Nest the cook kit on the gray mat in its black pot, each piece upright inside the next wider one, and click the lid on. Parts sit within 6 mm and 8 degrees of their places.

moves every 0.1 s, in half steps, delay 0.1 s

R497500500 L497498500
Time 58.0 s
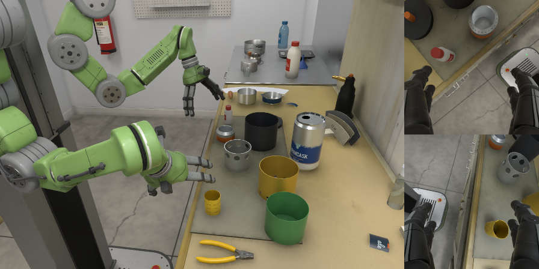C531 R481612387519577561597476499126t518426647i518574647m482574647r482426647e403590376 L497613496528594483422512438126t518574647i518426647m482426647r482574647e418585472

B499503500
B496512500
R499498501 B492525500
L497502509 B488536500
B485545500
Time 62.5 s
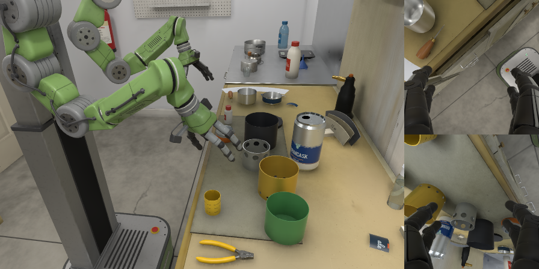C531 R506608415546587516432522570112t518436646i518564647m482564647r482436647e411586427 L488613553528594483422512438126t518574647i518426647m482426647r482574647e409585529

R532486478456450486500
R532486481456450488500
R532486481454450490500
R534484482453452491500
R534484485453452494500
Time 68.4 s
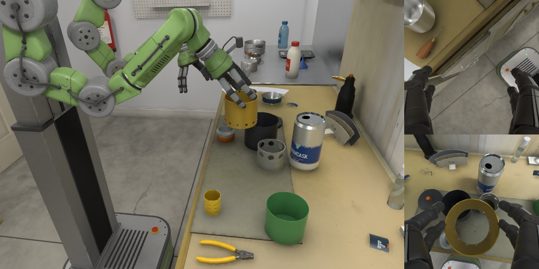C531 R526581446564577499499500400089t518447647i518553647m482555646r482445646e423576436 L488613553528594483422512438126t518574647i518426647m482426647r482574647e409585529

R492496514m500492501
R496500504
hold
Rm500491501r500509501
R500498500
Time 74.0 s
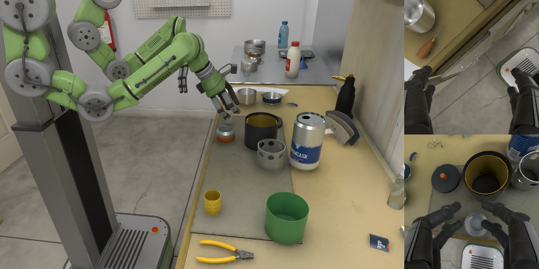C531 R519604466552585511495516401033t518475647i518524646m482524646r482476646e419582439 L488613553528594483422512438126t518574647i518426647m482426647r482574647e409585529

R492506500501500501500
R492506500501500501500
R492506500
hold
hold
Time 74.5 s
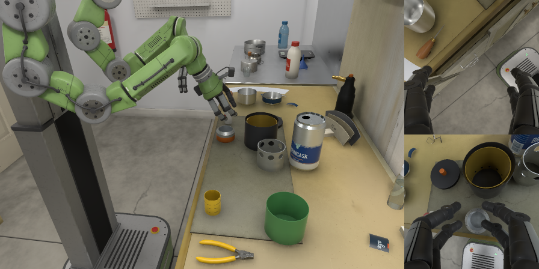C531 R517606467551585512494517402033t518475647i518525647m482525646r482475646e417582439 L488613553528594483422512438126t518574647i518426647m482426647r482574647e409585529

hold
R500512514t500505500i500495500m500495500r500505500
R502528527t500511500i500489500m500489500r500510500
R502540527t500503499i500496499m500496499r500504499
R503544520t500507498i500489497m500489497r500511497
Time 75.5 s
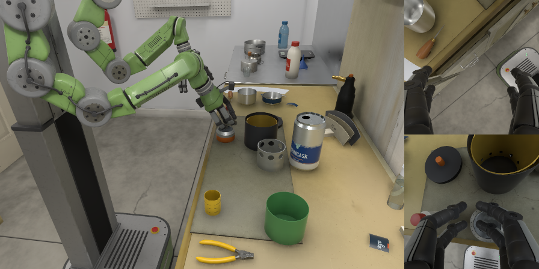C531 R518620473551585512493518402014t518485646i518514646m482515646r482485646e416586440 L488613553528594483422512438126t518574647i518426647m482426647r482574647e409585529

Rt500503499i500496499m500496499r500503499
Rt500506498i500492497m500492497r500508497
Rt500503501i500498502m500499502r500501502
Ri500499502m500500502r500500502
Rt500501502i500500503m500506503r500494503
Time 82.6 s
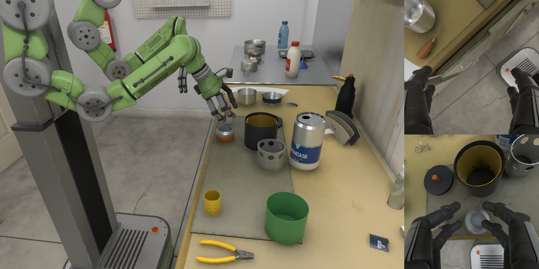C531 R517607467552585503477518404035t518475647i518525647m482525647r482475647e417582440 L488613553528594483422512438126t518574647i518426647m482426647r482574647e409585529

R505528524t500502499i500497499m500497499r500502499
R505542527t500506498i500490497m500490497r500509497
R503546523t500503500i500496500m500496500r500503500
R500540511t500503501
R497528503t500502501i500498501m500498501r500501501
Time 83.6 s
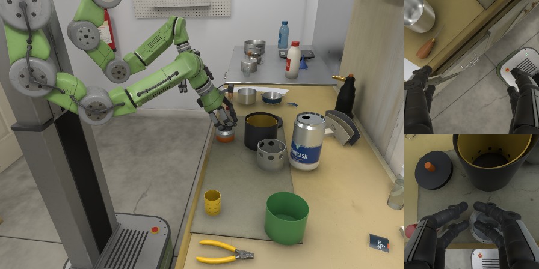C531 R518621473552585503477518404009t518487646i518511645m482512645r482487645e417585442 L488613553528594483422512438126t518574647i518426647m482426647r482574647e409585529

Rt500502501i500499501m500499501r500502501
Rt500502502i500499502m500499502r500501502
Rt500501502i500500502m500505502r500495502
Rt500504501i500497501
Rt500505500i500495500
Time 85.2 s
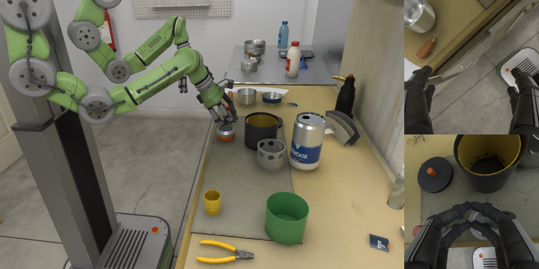C531 R519616471552585501473517405000t518493646i518506646m482506645r482492645e417584442 L488613553528594483422512438126t518574647i518426647m482426647r482574647e409585529

R513444440500534500500
R515458432499538501500
R517470433499538501500
R517476433500538500500
R514482436500538500500
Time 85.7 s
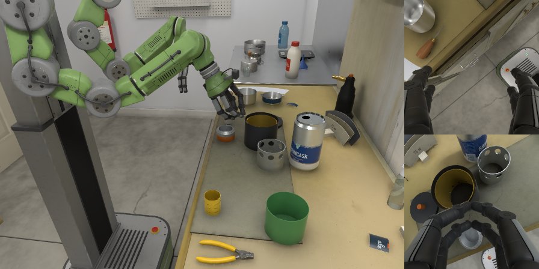C531 R523604455550585484444518419000t518493646i518506646m482506645r482492645e423580442 L488613553528594483422512438126t518574647i518426647m482426647r482574647e409585529

R514484436497538500500
R513488435497538500500
R513488435500538500500
R514490433500538500500i500497498
R517490430500538500500
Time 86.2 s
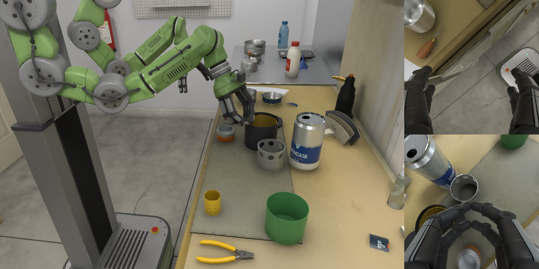C531 R527600436541585468419518444000t518493646i518506646m482506645r482492645e431576441 L488613553528594483422512438126t518574647i518426647m482426647r482574647e409585529

R518492423500536500500
R521492415499536499500t500502499i500496499
R523492406499530499500
R526490400499520499500i500496499
R527494396500510500500
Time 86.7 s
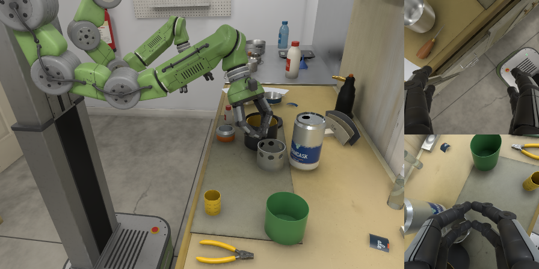C531 R533599413528585456405517472000t518493646i518506646m482506645r482492645e442571436 L488613553528594483422512438126t518574647i518426647m482426647r482574647e409585529

R527494396
R527492396499500499500
R527492399
R525492410
R522492424
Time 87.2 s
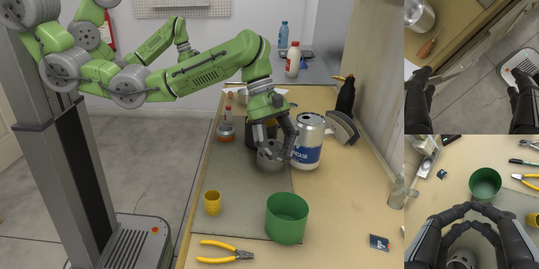C531 R542597385526586455404517476000t518493646i518506646m482506645r482492645e451565425 L488613553528594483422512438126t518574647i518426647m482426647r482574647e409585529

R516494443
R509494464
R502494483
hold
hold
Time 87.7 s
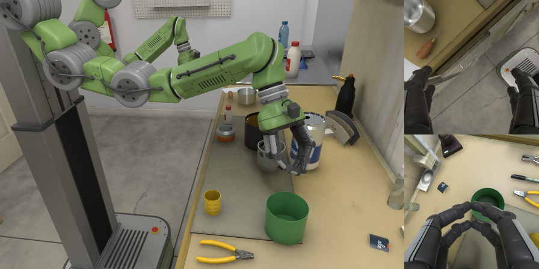C531 R545596373527585455405517475000t518493646i518506646m482506645r482492645e455561419 L488613552528594483422512438126t518574647i518426647m482426647r482574647e409585529

hold
hold
hold
R491498521501496501500t500500499i500499499m500500499r500501500
R481496546500490503500t500492500i500507500m500508501r500493501
R473498569500484503500t500484500i500516501m500516501r500486501
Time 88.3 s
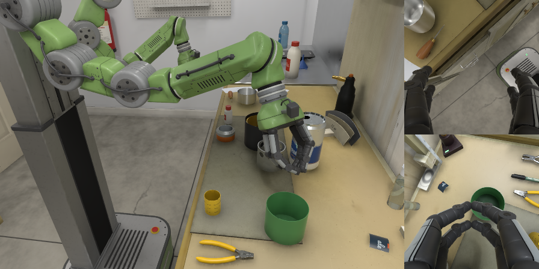C531 R545596375527586456405517474000t518493646i518506646m482506645r482492645e454562419 L488613552528594483422512438126t518574647i518426647m482426647r482574647e409585529

R470500584500478506500t500483500i500519501m500518501r500484501
R467504593500474506500
R466508594500470506500t500495500i500507500
R468512591502468507500
R468514588502466507500
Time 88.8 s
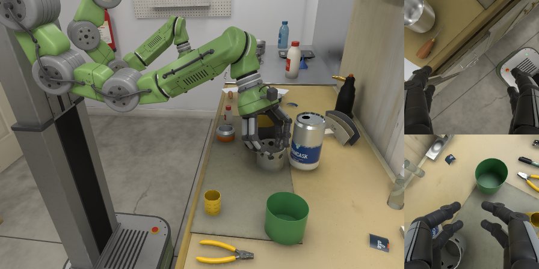C531 R537597398533586462412513454034t518475646i518525647m482524646r482476647e444569428 L488613553528594483422512438126t518574647i518426647m482426647r482574647e409585529

R470516587500464506500
R470516584499466504500
R471516583499466504500
R471516583499466504500
R470514584497466503500
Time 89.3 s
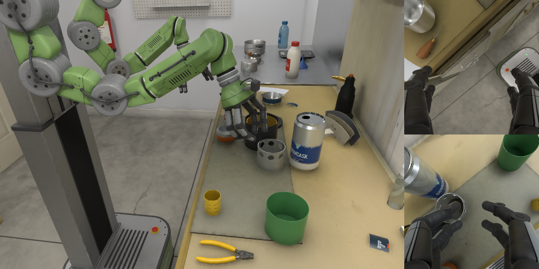C531 R529601422540588473431509428035t518474646i518525647m482525646r482475647e433575435 L488613553528594483422512438126t518574647i518426647m482426647r482574647e409585529

R468516586499464501500
R468516588499466501500
R467516590497468500500
R465516591496468499500
R465514589497472500500
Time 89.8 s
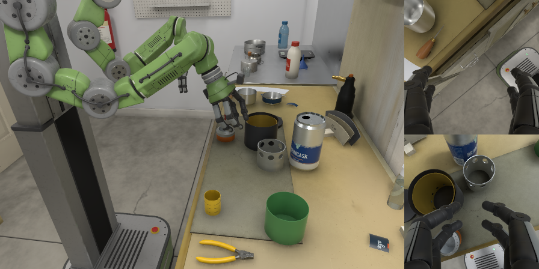C531 R521606446545588484458505410035t518474646i518525647m482525646r482475647e423579439 L488613553528594483422512438126t518574647i518426647m482426647r482574647e409585529

R471512577499478499500
R475508564499484499500
R480506547500490500500
R487502531500494500500
R492500514500496500500
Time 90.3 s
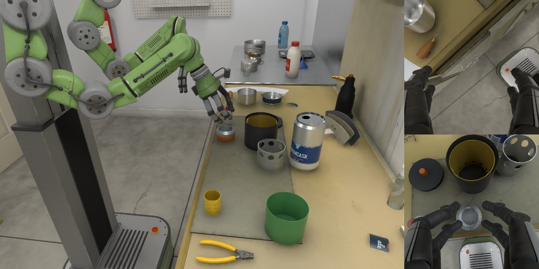C531 R514609466549587490475503403035t518474646i518525647m482525646r482475647e417581443 L488613553528594483422512438126t518574647i518426647m482426647r482574647e409585529

hold
hold
hold
hold
R512510511501500499500t500502500i500497500m500498500r500503500
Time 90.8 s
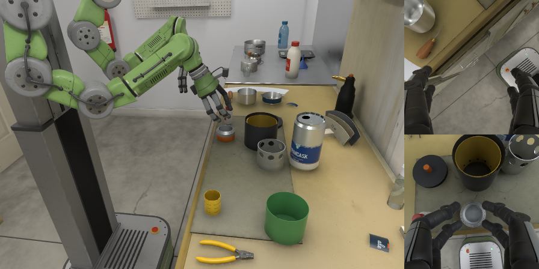C531 R513609469549587491477503403035t518474646i518525647m482525646r482475647e417581443 L488613553528594483422512438126t518574647i518426647m482426647r482574647e409585529

R525522523t500504500i500495500m500496500r500505500
R526536525t500504500i500495500r500505500
R522544521t500504500i500495500m500496500r500504500
R510540512501500499500t500504500m500496500r500503500
R502530504t500502500i500495499r500504499
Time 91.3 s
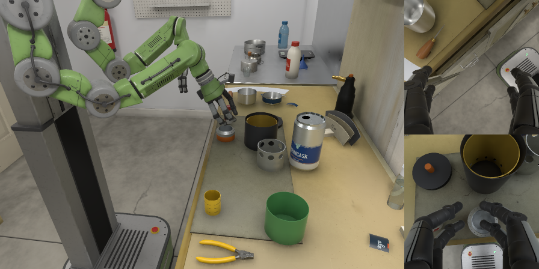C531 R519616473549587491477503403026t518479646i518520647m482522646r482480647e421581446 L488613553528594483422512438126t518574647i518426647m482426647r482574647e409585529

R497524500t500507498i500488496m500489497r500512496
R496518499t500501500i500498500m500499500r500502500
Rt500505499i500493498m500493498r500507498
R499502499t500498501i500506502m500504502r500494502
hold
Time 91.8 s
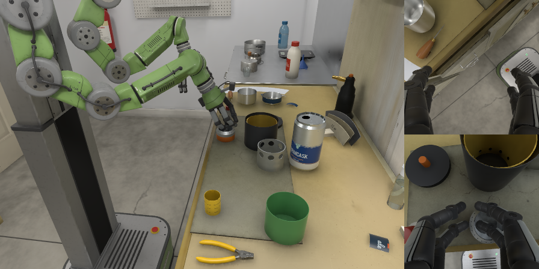C531 R519623474549587492477504403013t518484646i518513645m482515645r482487645e421583445 L488613553528594483422512438126t518574647i518426647m482426647r482574647e409585529

Rt500502501i500499502m500498502r500501502
Ri500497501r500503501
Rt500504500i500495500m500495500r500505500
Rt500505500i500494499m500494499r500506499
Rt500505500i500494500m500494500r500506500
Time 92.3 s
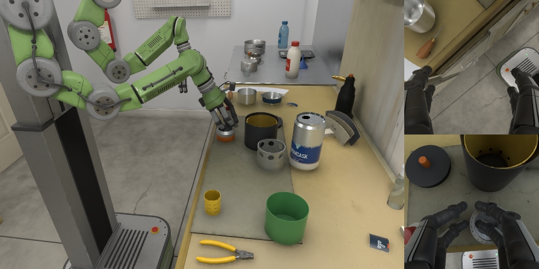C531 R519623474549587492477504403010t518487646i518512647m482513647r482488647e421583445 L488613553528594483422512438126t518574647i518426647m482426647r482574647e409585529

Ri500495500m500494500
Rt500505500i500495500m500500499r500500499
Rt500505500m500500499r500500499
Rt500501500i500498499m500494498r500505498
Rt500505497i500491495m500486495r500513495
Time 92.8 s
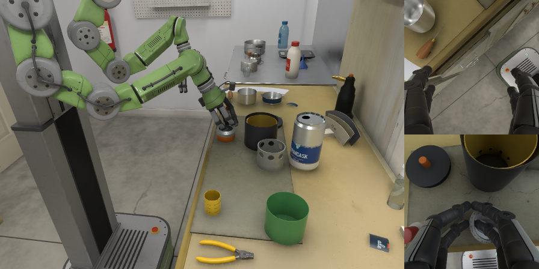C531 R519623474549587492477504403000t518493647i518507647m482512647r482489647e421583445 L488613553528594483422512438126t518574647i518426647m482426647r482574647e409585529

Rt500501498i500494497m500491497r500509497
Ri500495498
Rt500502499
R499494499m500492497
R499486499
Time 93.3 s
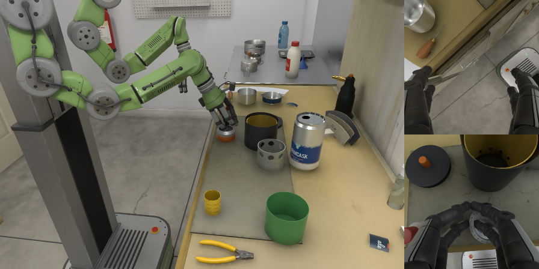C531 R519623474549587492477504403000t518492646i518505646m482510647r482490647e421583445 L488613553528594483422512438126t518574647i518426647m482426647r482574647e409585529

R497482500
R496484499i500496498
R499488499
R499494499
hold
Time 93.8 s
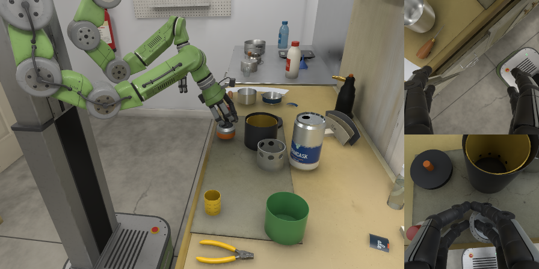C531 R519619474549587492477504403000t518492646i518505646m482510647r482490647e421582446 L488613553528594483422512438126t518574647i518426647m482426647r482574647e409585529

hold
hold
R498482496500502500500
R500462489500506500500
R505448466500516500500
R511442445500526500500
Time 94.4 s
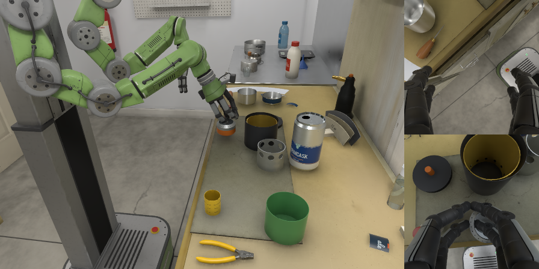C531 R520614472549587490474504404000t518492646i518505646m482510647r482490647e422581446 L488613553528594483422512438126t518574647i518426647m482426647r482574647e409585529

R515448432500532500500
R517458425500536500500
R515464423500538500500
R515468426500538500500t500502499i500497498
R514476428499538501500
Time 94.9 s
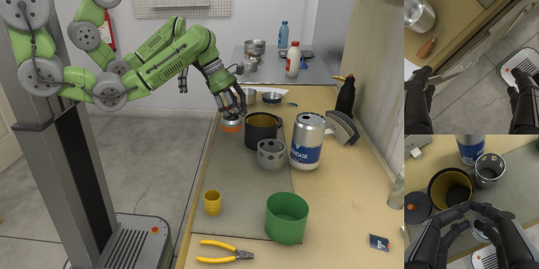C531 R524602453544587476445505417000t518492646i518505646m482510647r482490647e428576444 L488613553528594483422512438126t518574647i518426647m482426647r482574647e409585529

R514478428499538501500
R515478426499536499500
R516480422499536499500
R516482416500538500500
R519484410500536500500i500496499
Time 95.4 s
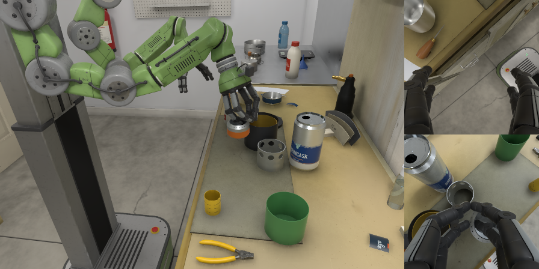C531 R529597432532587462419504441000t518492646i518505646m482510647r482490647e437571442 L488613553528594483422512438126t518574647i518426647m482426647r482574647e409585529

R520486403499528501500
R522488399499520501500
R523490398499510499500
R523494398
R523500398
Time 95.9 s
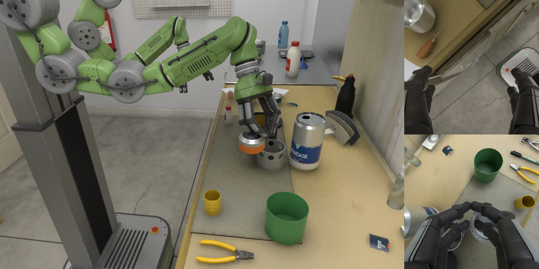C531 R535594405523587456409503458000t518492646i518505646m482510647r482490647e447565434 L488613553528594483422512438126t518574647i518426647m482426647r482574647e409585529

R523506400
R520510412
R518512426
R513512446
R508508466
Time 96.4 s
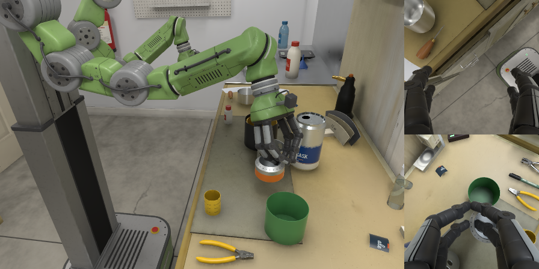C531 R541596380523587456409503459000t518492646i518505646m482510647r482490647e453562422 L488613552528594483422512438126t518574647i518426647m482426647r482574647e409585529

R502504486
hold
hold
hold
hold
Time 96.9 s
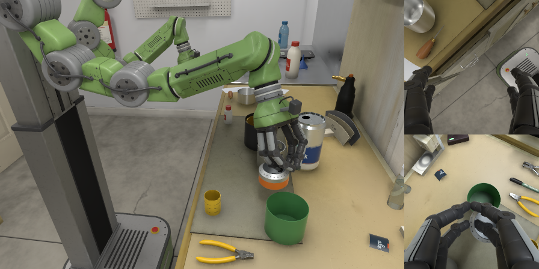C531 R542597377524587456409504458000t518492646i518505646m482510647r482490647e454562420 L488613553528594483422512438126t518574647i518426647m482426647r482574647e409585529

hold
R507500479
R515500459
R520504447
R521510446
R515520459500502500500
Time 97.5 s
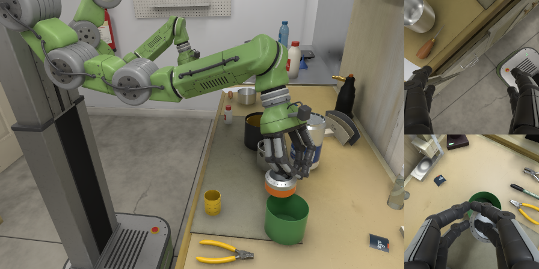C531 R546598370524587456409504458000t518492646i518505646m482510647r482490647e457559417 L488613553528594483422512438126t518574647i518426647m482426647r482574647e409585529

R507526479501500499500
R497526492503500491500
R490524496505500483500
R484528496509500476500
R484528493513500471500
